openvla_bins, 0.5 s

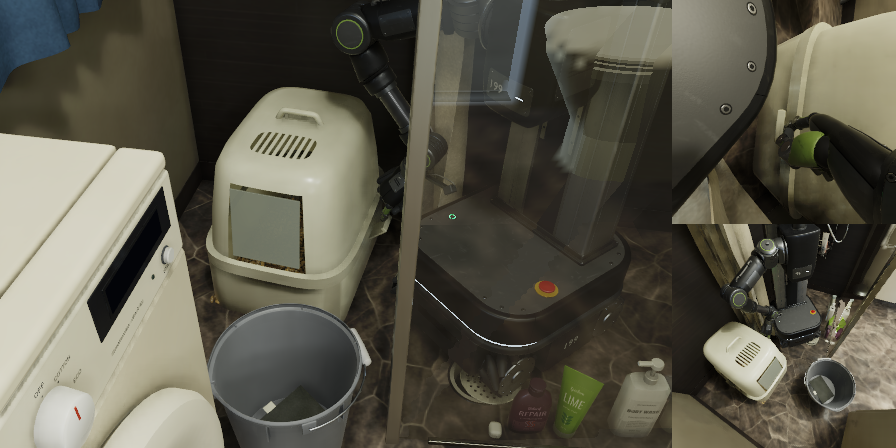R 157 -51 1652, 22 23 95, -87 49 8, 0, tips 33 70 87, 30 103 108, 5 46 62, -12 43 58, -27 42 54. Camera 1241, 0 -77 -64

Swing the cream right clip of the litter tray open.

132 135 132 117 149 101 0 128 128 128 130 127 128 128 128 128 128 128 128 128 128 128
